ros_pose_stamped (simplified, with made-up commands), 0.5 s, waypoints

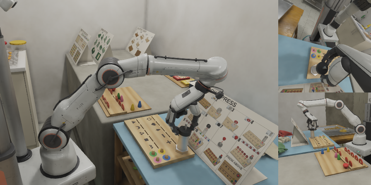R 506 -324 959, 13 -11 -99, -72 67 -17, 46, tips 10 32 175, 34 102 178, 8 97 177, -14 61 79, -31 59 72. Base. Camera -196 -792 1520, 60 67 -44, 76 -65 6
pose: {position: {x: 0.5065, y: -0.3239, z: 0.9591}, orientation: {x: -0.398, y: 0.913, z: -0.077, w: 0.036}}
gripper: {position: 0.0460}
thumb: {thumb_x: 0.0102, thumb_y: 0.0320, thumb_z: 0.1754}
index: {index_x: 0.0337, index_y: 0.1020, index_z: 0.1777}
middle: {middle_x: 0.0077, middle_y: 0.0967, middle_z: 0.1770}
ring: {ring_x: -0.0143, ring_y: 0.0607, ring_z: 0.0792}
little: {little_x: -0.0311, little_y: 0.0591, little_z: 0.0722}
base: {forward: 0.0000, left: 0.0000, turn_left: 0.000}

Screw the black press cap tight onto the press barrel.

pose: {position: {x: 0.5049, y: -0.3282, z: 0.9712}, orientation: {x: -0.566, y: 0.820, z: -0.070, w: 0.052}}
gripper: {position: 0.0669}
thumb: {thumb_x: 0.0196, thumb_y: 0.0228, thumb_z: 0.1766}
index: {index_x: 0.0337, index_y: 0.1098, index_z: 0.1782}
middle: {middle_x: 0.0091, middle_y: 0.1119, middle_z: 0.1772}
ring: {ring_x: -0.0142, ring_y: 0.0579, ring_z: 0.0873}
little: {little_x: -0.0307, little_y: 0.0564, little_z: 0.0791}
base: {forward: 0.0001, left: 0.0000, turn_left: 0.000}
